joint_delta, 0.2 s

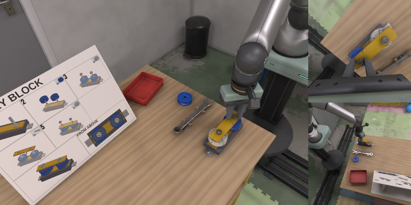R joints 6 35 14 94 -10 52 140, 587 37 75, 0 0 -100, 78 -63 0, 26. Torso joints 467. Camera 1095 220 662, -46 -52 -72, -70 71 -6

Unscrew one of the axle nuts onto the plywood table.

R497500495499503500517487
